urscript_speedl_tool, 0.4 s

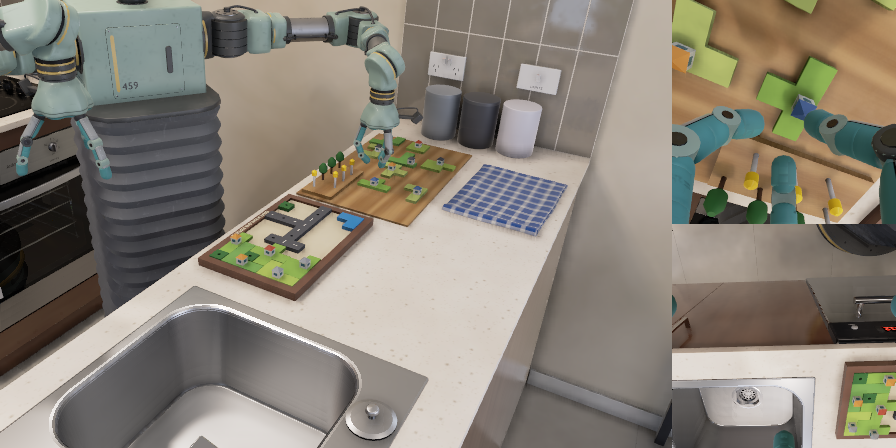R -445 460 999, 0 100 0, 87 0 50, 142, tips 0 -82 147, 71 41 147, -71 41 147. L 132 616 1424, 0 100 -1, 44 -1 -90, 31, tips 0 24 146, 21 -12 146, -20 -12 146. Base. Camera 694, 2 49 87, 100 -5 0

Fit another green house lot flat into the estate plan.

speedl(in_tool([0.000, 0.001, 0.000, 0.01, 0.00, 0.00]), a=5) # right
rq_move(0) # right
set_thumb([0.000, 0.000, 0.000]) # right
set_index([0.000, 0.000, 0.000]) # right
set_middle([0.000, 0.000, 0.000]) # right
speedl(in_tool([0.138, -0.083, 0.036, 0.01, -0.01, -0.16]), a=5) # left
rq_move(199) # left
set_thumb([0.000, 0.000, 0.000]) # left
set_index([0.000, 0.000, 0.000]) # left
set_middle([0.000, 0.000, 0.000]) # left
set_base([0.000, 0.000, 0.000])
